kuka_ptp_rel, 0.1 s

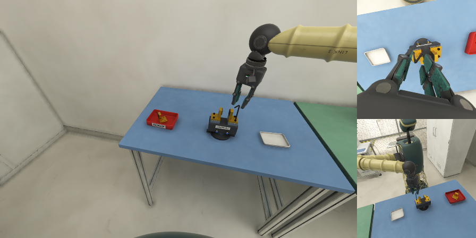R joints 131 47 63 109 116 83 88, 680 -199 230, 5 4 -100, 55 83 6, 28. Torso joints 539. Base. Camera 136 9 549, 77 8 -63, 10 -99 0

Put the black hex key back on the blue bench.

PTP_REL {A1 -0.91, A2 1.74, A3 1.74, A4 1.19, A5 -1.48, A6 -0.93, A7 -10.16}
